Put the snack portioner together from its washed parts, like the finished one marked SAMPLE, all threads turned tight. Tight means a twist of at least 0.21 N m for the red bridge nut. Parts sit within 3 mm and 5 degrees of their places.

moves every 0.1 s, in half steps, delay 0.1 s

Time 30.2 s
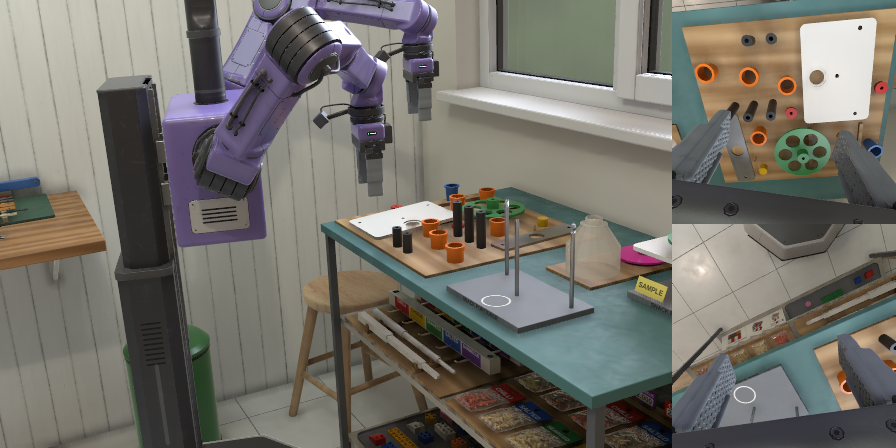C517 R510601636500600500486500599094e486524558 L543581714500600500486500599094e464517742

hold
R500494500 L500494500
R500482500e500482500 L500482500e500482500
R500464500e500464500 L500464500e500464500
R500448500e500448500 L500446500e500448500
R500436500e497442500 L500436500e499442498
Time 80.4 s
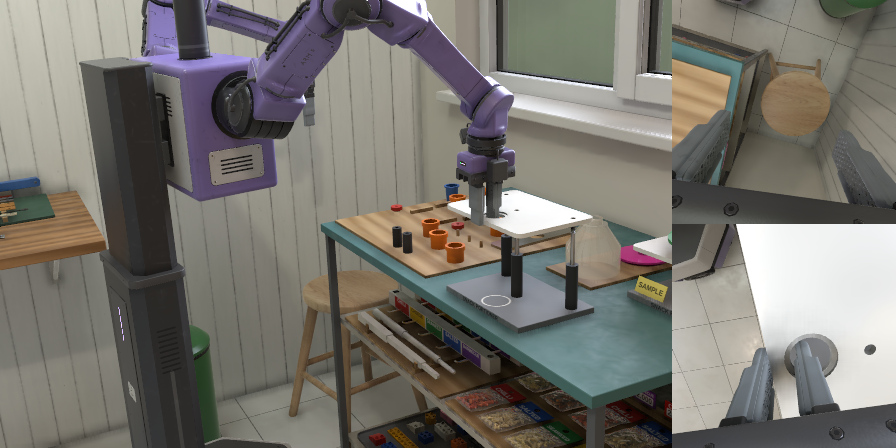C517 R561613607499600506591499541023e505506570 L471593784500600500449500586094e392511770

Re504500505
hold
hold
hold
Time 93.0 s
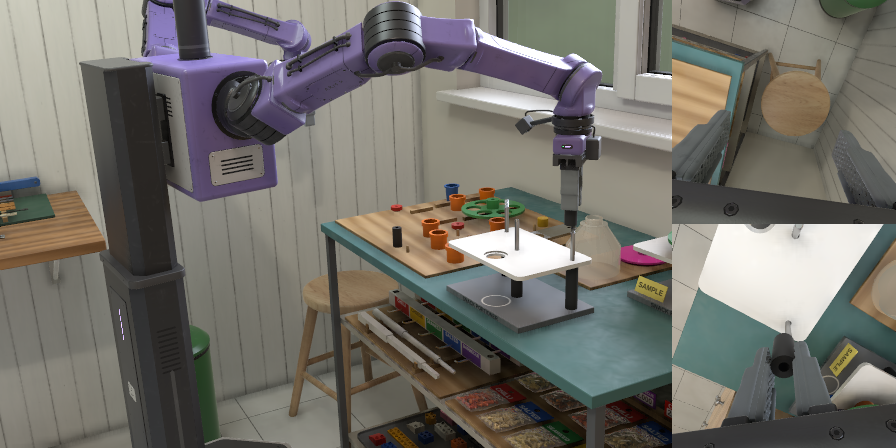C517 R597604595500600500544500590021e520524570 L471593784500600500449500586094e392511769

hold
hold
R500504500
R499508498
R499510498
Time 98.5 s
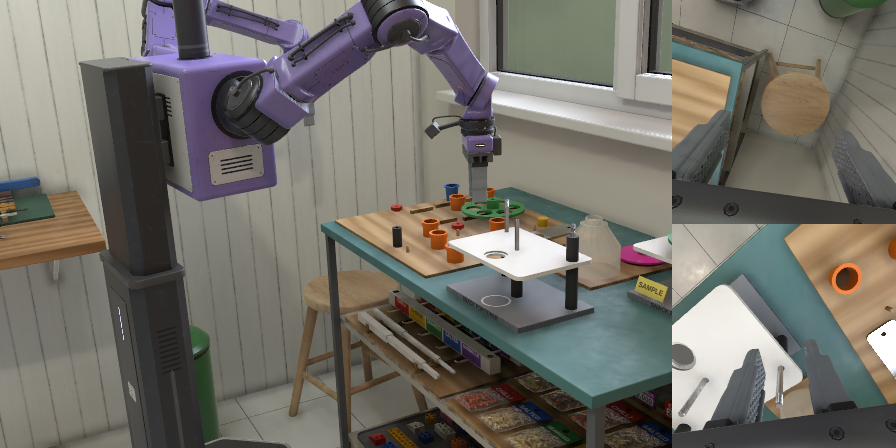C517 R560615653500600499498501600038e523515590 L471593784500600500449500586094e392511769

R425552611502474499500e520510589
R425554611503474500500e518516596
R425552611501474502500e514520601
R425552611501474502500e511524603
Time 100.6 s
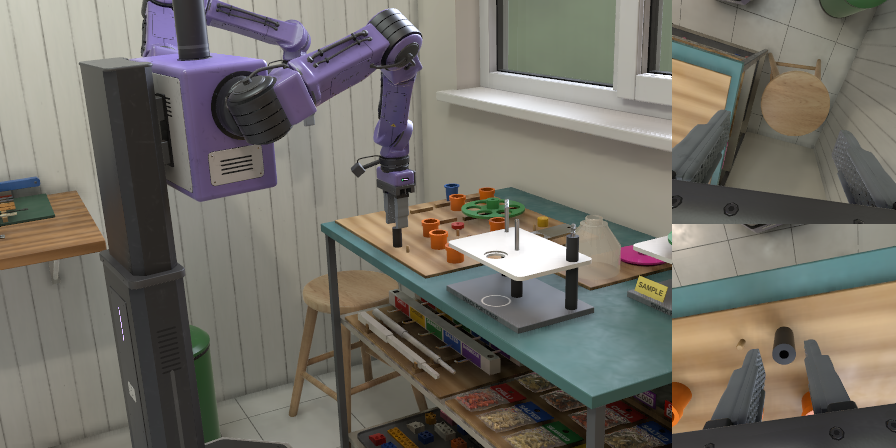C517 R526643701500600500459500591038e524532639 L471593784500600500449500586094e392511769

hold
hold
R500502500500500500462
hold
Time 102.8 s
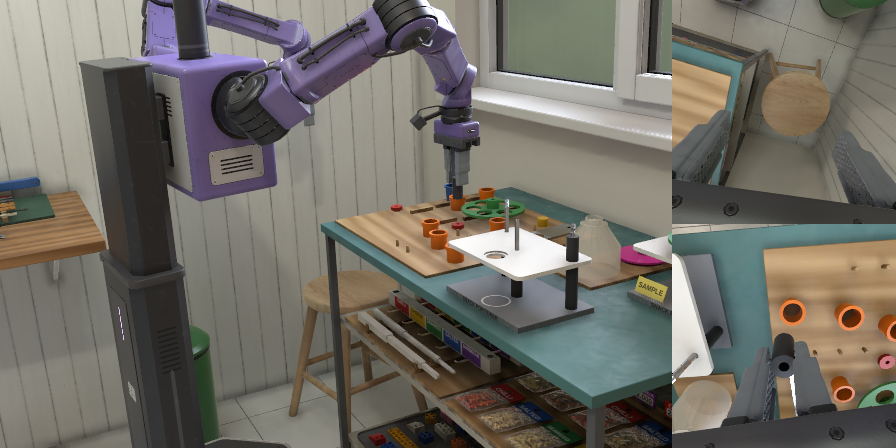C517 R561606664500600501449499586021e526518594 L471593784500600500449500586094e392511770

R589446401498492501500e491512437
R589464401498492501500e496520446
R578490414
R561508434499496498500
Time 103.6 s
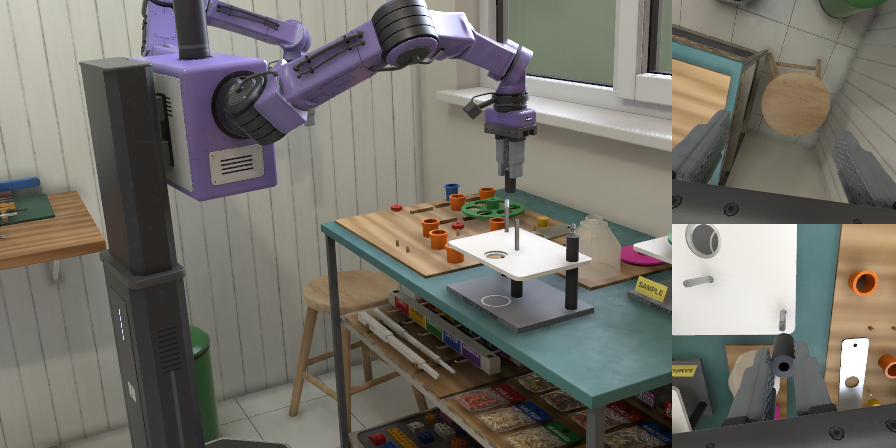C517 R580600643500600500444500583021e525523583 L471593784500600500449500586094e392511770

hold
R493508497
R488514494
R486518491
R490518493
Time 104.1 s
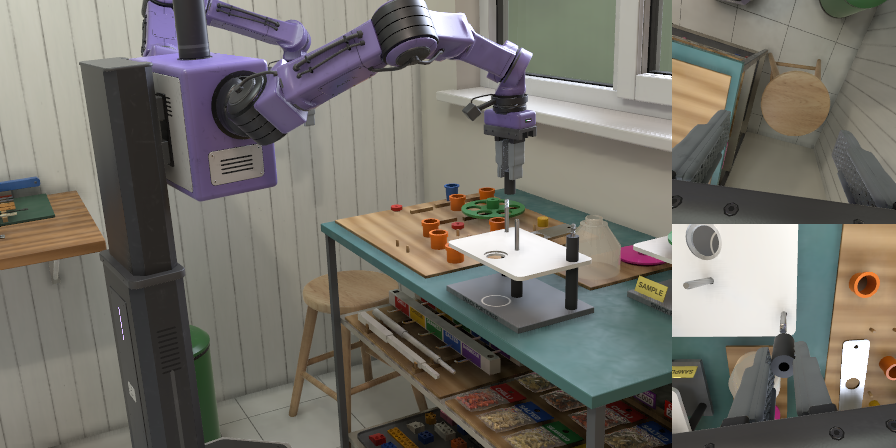C517 R579602642500600500444500583021e525523582 L471593784500600500449500586094e392511770

R494518495
R497518500
hold
hold
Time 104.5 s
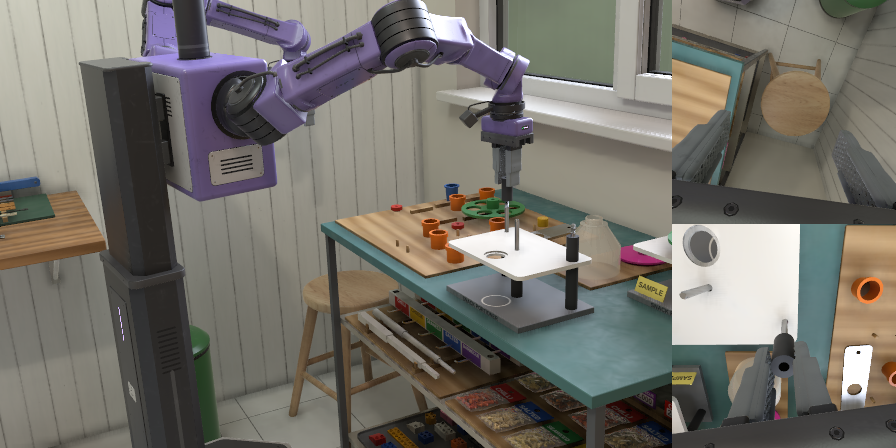C517 R578605641500600500444500583021e525524581 L471593784500600500449500586094e392511770

R499502498
hold
hold
hold
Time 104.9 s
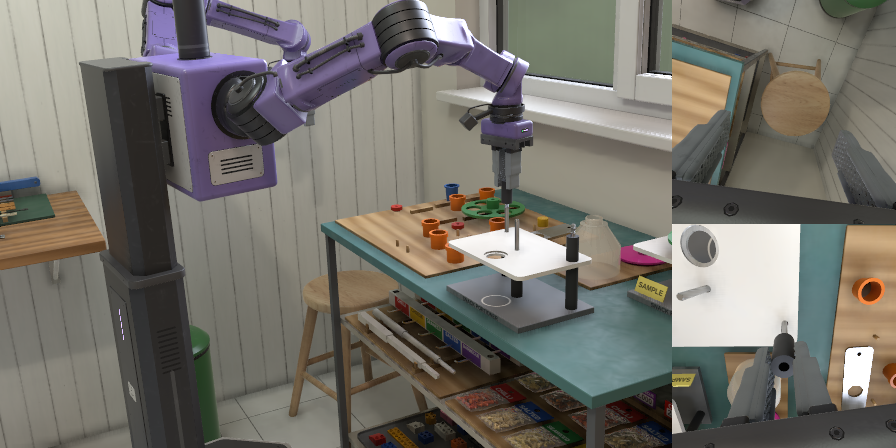C517 R578606641500600500444500583021e525524581 L471593784500600500449500586094e392511770

R500524500
R500548500
R500570500e516528508
R500574500e516530508
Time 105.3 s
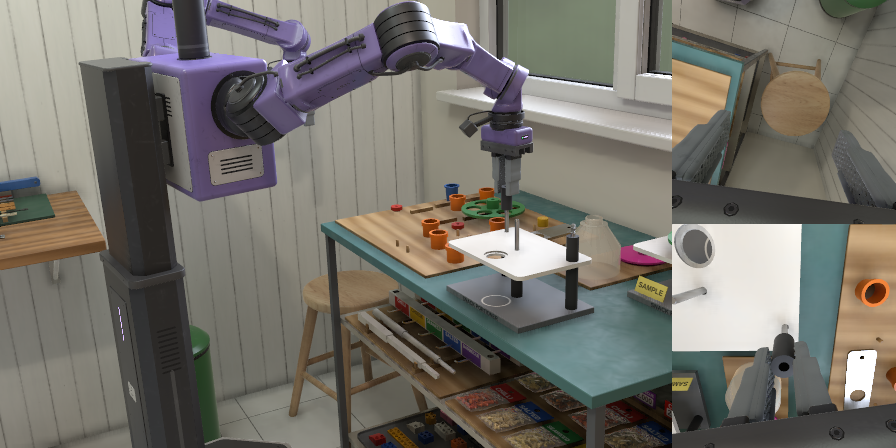C517 R578613641500600500444500583021e527526582 L471593784500600500449500586094e392511770

R500562500e514528505
R500544500502500499511
R500524500
hold
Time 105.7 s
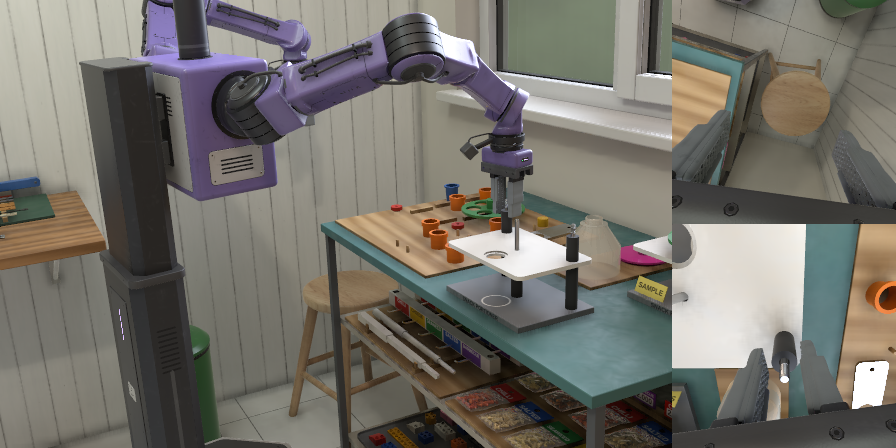C517 R578621641500600500444500583032e529530583 L471593784500600500449500586094e392511770

R500502500500500500500
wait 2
R500480500
R499458498
R495428496
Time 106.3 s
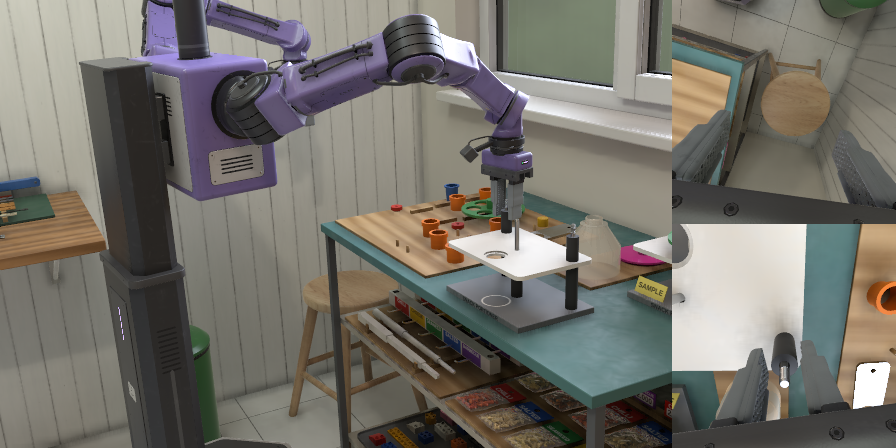C517 R578620641500600500444500583032e528529583 L471593784500600500449500586094e392511770

R484410492
R463406480e463468453
R444412467e456476436
R430422457e449486423
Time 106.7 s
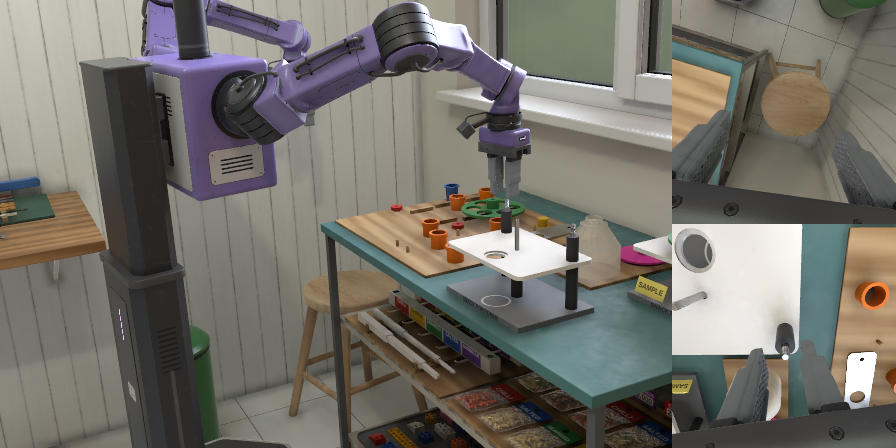C517 R575605639501600501444500583032e523524575 L471593784500600500449500586094e392511770

R426432455498500501500e448492424
R435448461e457500437
R450462472
R470478482
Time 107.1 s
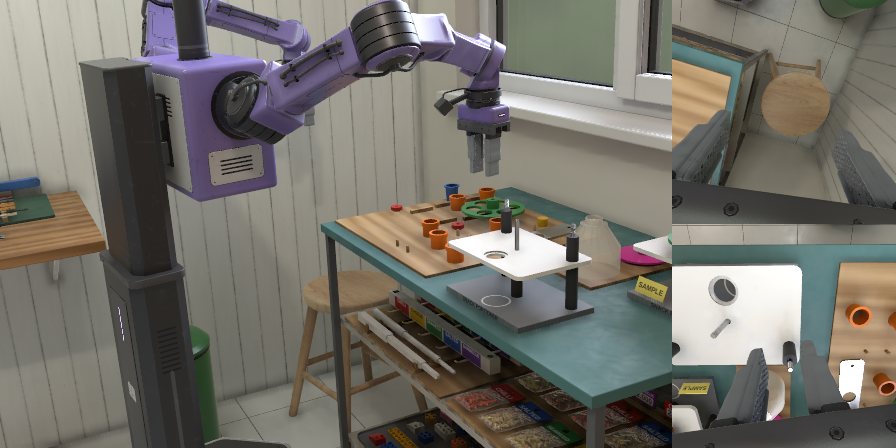C517 R563594632501600501444500583032e515523564 L471592783500600500449500586094e392511770

hold
hold
hold
hold
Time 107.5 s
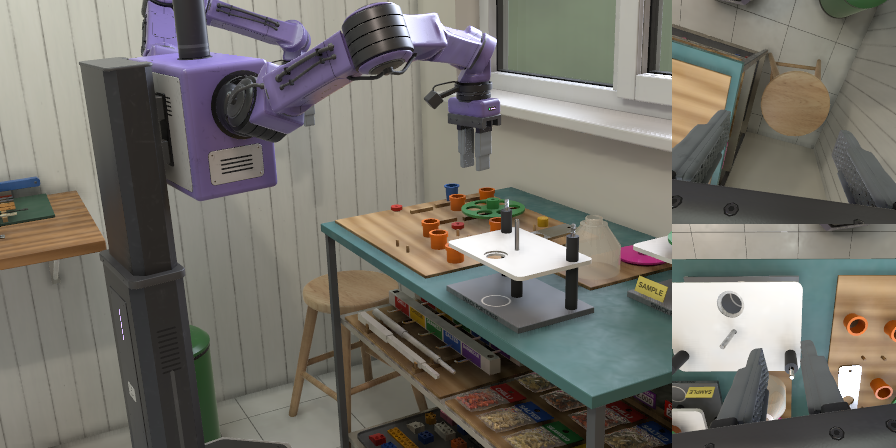C517 R561592631500600500444500583032e514523562 L471593784500600500449500586094e392511770

B500500498
B500500493
B500500485
R500500500 B499500477
R500500497 B499500470
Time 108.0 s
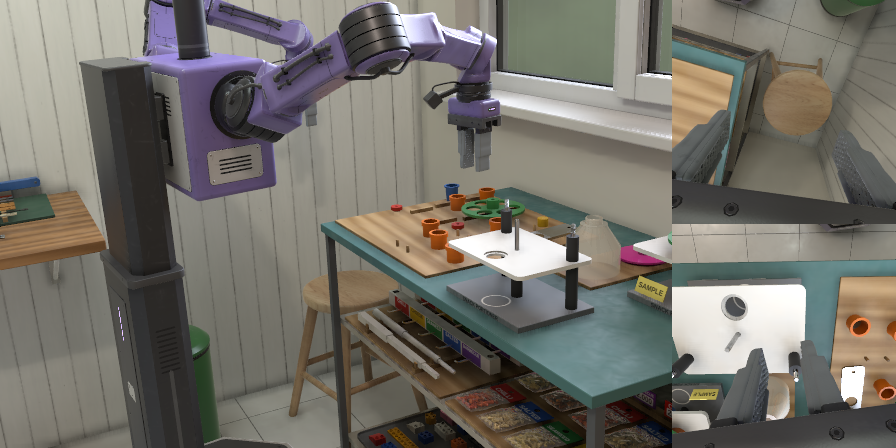C517 R560592627500600500447500585032e510523559 L474593782500600500452500588094e397511770

L500498497 B499500463
L502500499 B499500456
R499500498 B499500450
L502500499 B499500444
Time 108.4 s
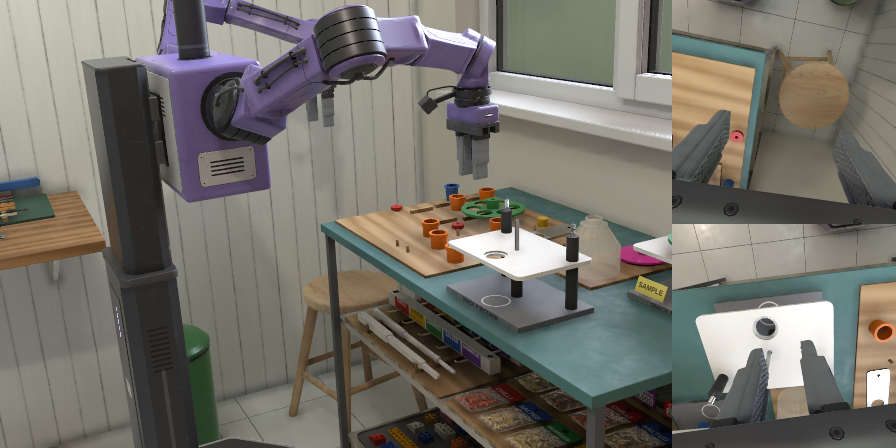C517 R556592610500600500457500590032e497523547 L489593774500600500463500593094e412511772

B499500438
B499500433
R499500498 L500498497 B498500429
B498500425
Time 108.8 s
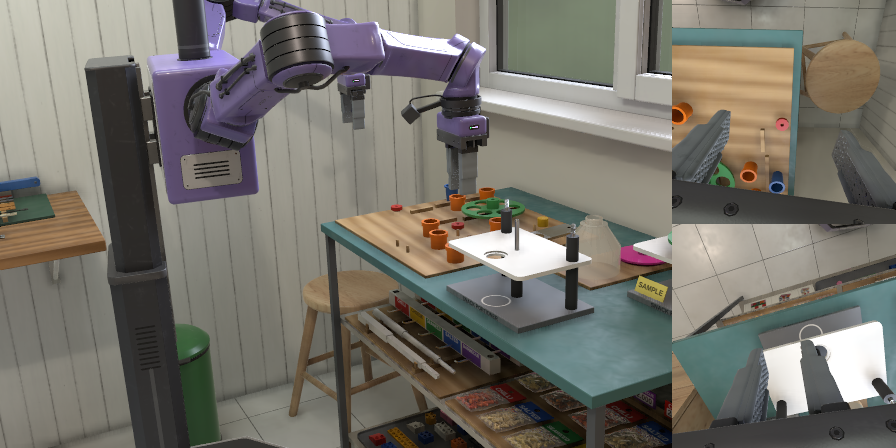C517 R543592580500600500478500597032e475523533 L514593755500600500484500599094e436510770

R499500498 B498500422
B498500419
B498500417
L500500500 B498500416
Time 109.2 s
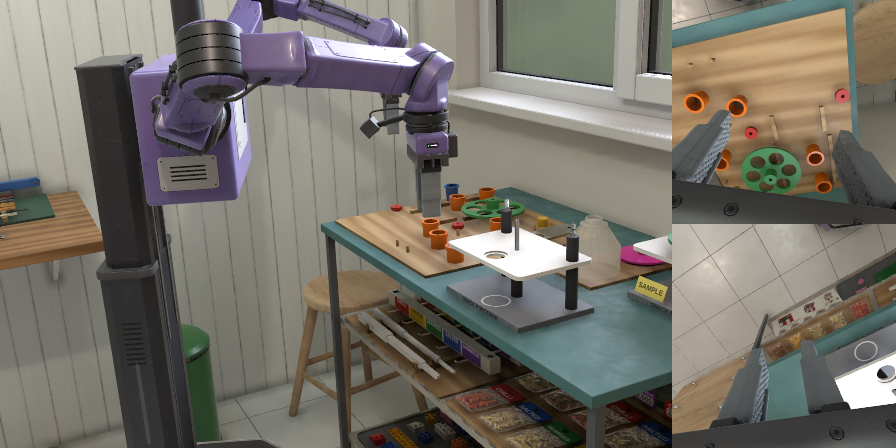C517 R525592555500600500499500600032e444523522 L533593732500600500505500600094e464510762

B498500416
B498500416
B499500416
B499500418
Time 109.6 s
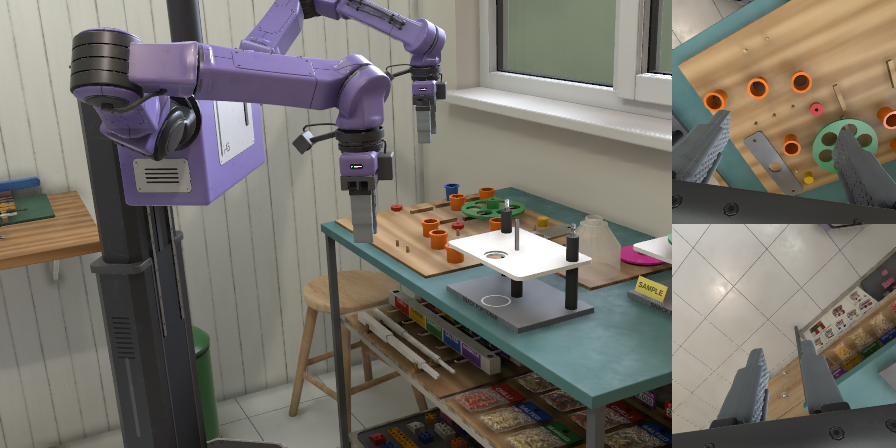C517 R497592531500600500524500597032e411523519 L550593700500600500529500596094e490510746

B498500420
B498500424
B498500427
B498500432
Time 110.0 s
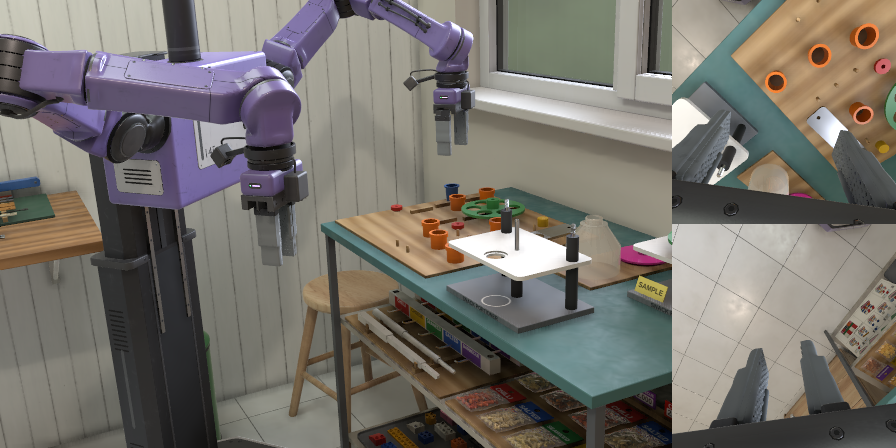C517 R462592514500600500548500588032e380523524 L557593663500600500553500585094e509510726

B498500437
B499500442
B499500448
L501500502 B499500454
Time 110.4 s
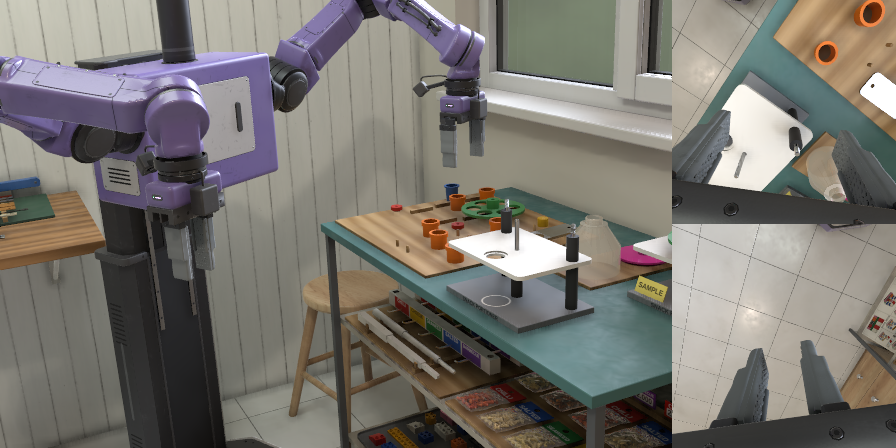C517 R440592508500600500562500579032e358523533 L557593640500600500566500575094e521510709

R501500502 B499500461
L500500503 B499500468
L500500503 B499500476
R503498500 B500500484
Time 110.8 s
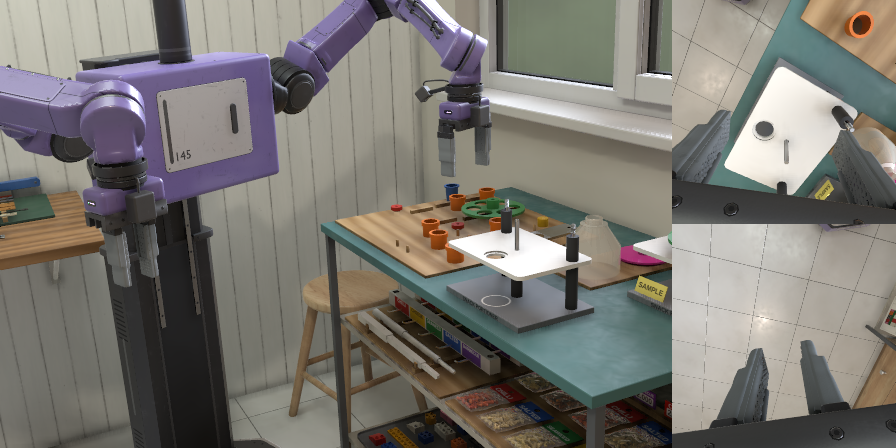C517 R423592506500600500570500571032e346523539 L555593625500600500574500567094e526510698

L502500503 B500500491
R504500499 B501500499
R503500500 B504500509
B509500522
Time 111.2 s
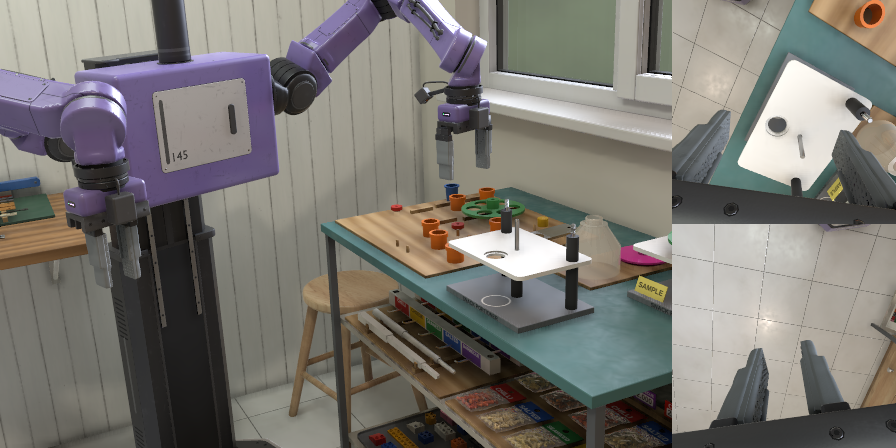C517 R422592506500600500571500570032e346523539 L555592623500600500575500566094e527510697

L501502502 B515501535
B520501546
R507502500 B524501554
L504502502 B528502561
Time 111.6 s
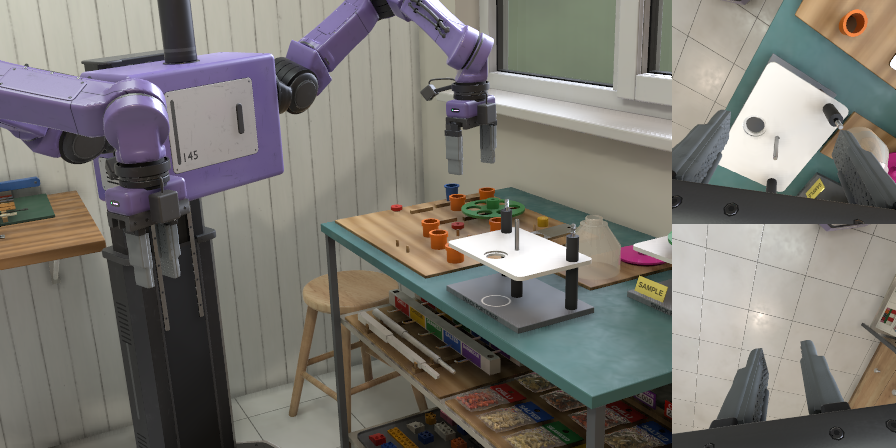C517 R446592502500600500562500579032e367523526 L563593636500600500566500575094e525511706

R503500500500498500500 B531502569
B533502573
B534503576
B535503579
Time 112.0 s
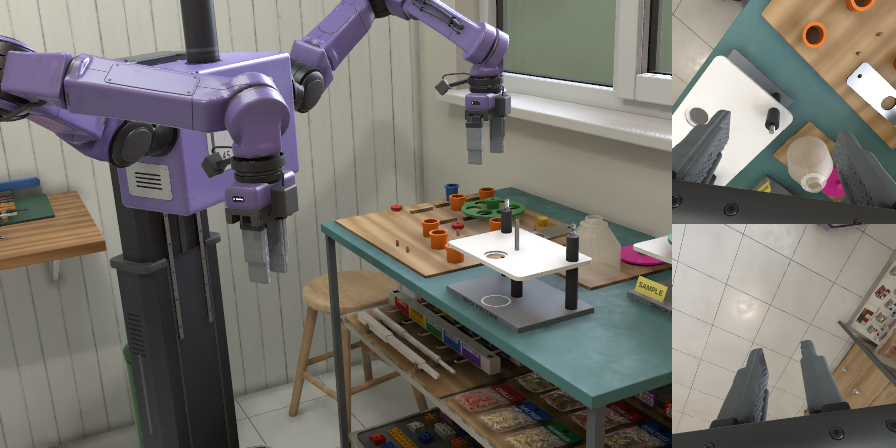C517 R482592503500600500545500589032e406523509 L572593656500600500551500586094e521511719

L500500503 B534503577
R500498503 B533503573
B532502569
B529502562
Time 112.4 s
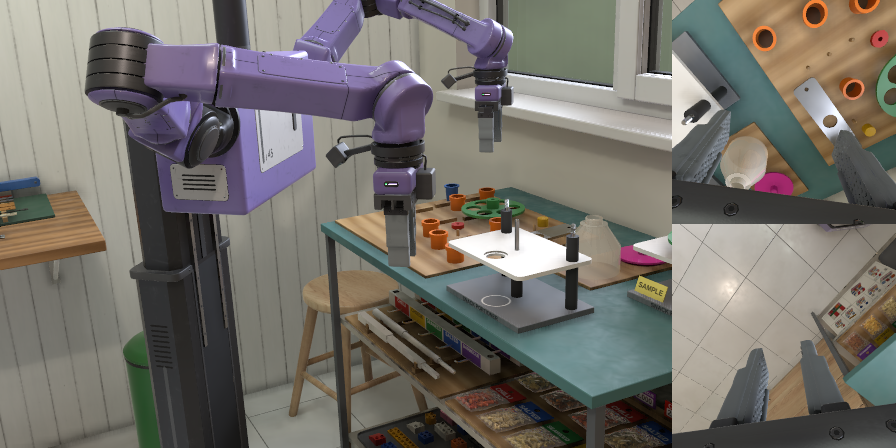C517 R526592513500600500523500597032e448523501 L577593683500600500529500596094e513511732

B525502556
L499498498 B521502548
B517501537
R496498498 B512501525
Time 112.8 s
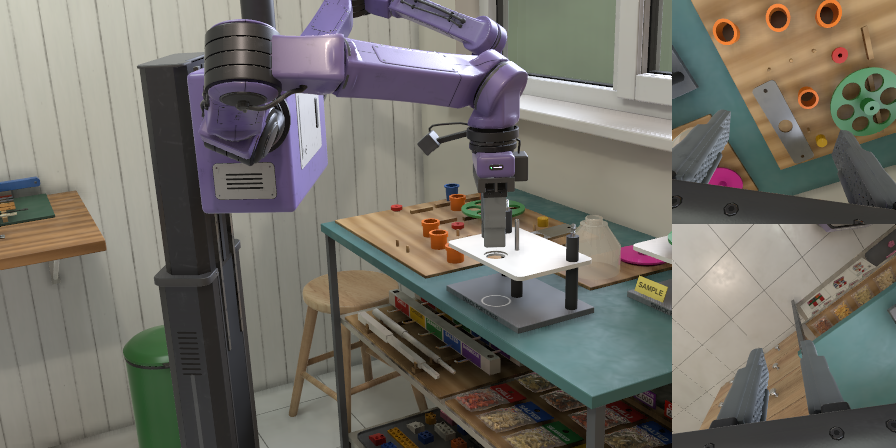C517 R556592527500600500506500600032e477523501 L578593703500600500513500599094e507511739

L498498497 B506501515
R495500496500502500500 L499498496
L498498497
hold
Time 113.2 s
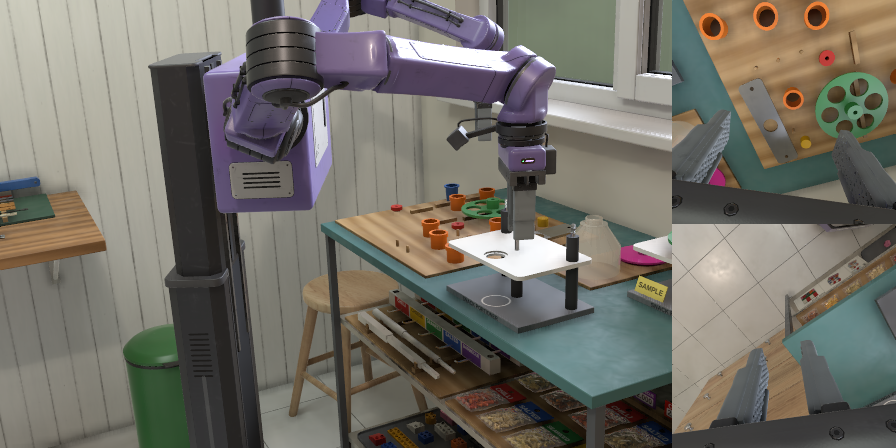C517 R560592528500600500504500600032e481523501 L577593705500600500510500599094e506510740

hold
hold
hold
hold
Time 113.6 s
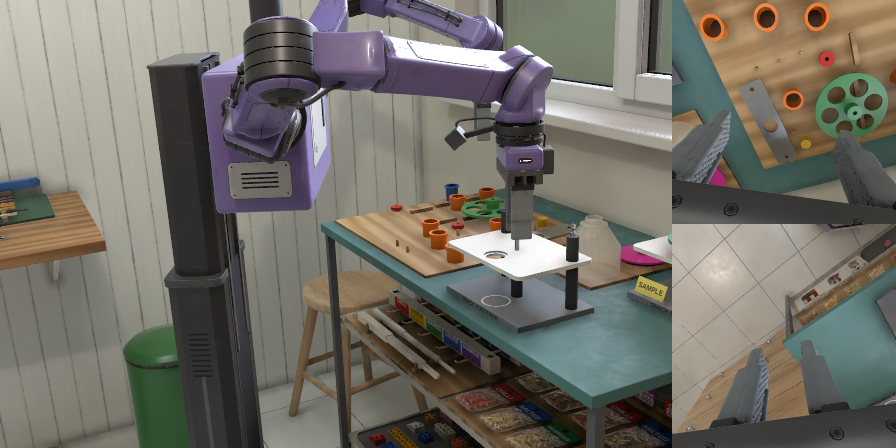C517 R560592529500600500504500600032e481523501 L577593705500600500510500599094e506510740

hold
L498512524500492500462 B500500500
L495526551500482500500
L489544584500470500500
